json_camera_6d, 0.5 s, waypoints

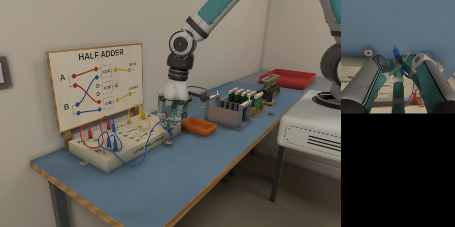R -3 36 813, -15 93 32, -98 -11 -15, 2, tips 0 -2 142, 10 0 145, 7 10 149, -7 10 149, -9 1 146. Base. Camera 440, 1 -94 -35
{"arm": {"position": [-0.003, 0.036, 0.813], "rotation": [0.102, 0.339, -0.935, -0.983, -0.111, -0.148], "gripper": 0.002, "thumb": [0.000, -0.002, 0.142], "index": [0.010, 0.000, 0.145], "middle": [0.007, 0.010, 0.149], "ring": [-0.007, 0.010, 0.149], "little": [-0.009, 0.001, 0.146]}, "base": [0.000, 0.000, 0.000]}

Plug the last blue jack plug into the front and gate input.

{"arm": {"position": [-0.095, 0.018, 0.854], "rotation": [0.658, 0.231, -0.717, -0.742, 0.038, -0.669], "gripper": 0.000, "thumb": [0.000, 0.003, 0.139], "index": [-0.002, -0.002, 0.139], "middle": [0.003, 0.002, 0.144], "ring": [-0.002, 0.001, 0.144], "little": [0.004, 0.001, 0.138]}, "base": [0.000, 0.000, 0.000]}
